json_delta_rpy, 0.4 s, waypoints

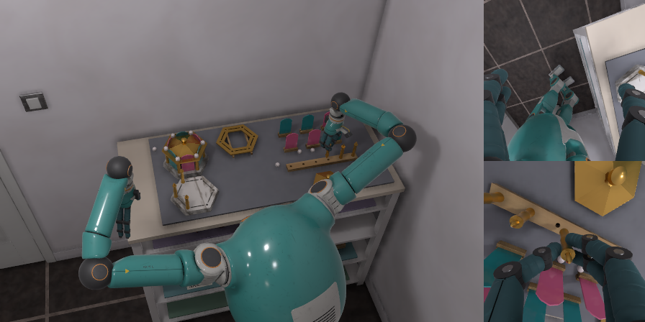R 335 -516 121, 0 4 -100, -17 98 4, 5, tips 0 -11 145, 12 9 146, -12 11 146. L 354 340 287, 0 1 -100, 73 -69 -1, 126, tips 0 75 145, 12 -74 147, -12 -74 147. Base. Camera -631 598 1682, 53 -37 -76, -56 -83 1

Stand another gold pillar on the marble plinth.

{"right": {"position": {"x": 23.5, "y": 155.5, "z": 3.7}, "rotation": {"roll": 0.2, "pitch": 0.6, "yaw": 5.9}, "grip": 0.00, "thumb": {"thumb_x": 0.0, "thumb_y": 6.2, "thumb_z": -2.3}, "index": {"index_x": 0.0, "index_y": -5.3, "index_z": -1.9}, "middle": {"middle_x": 0.0, "middle_y": -5.8, "middle_z": -2.0}}, "left": {"position": {"x": 0.2, "y": 0.0, "z": -0.1}}, "base": {"forward": -0.2, "left": 0.1, "turn_left": 0.0}}
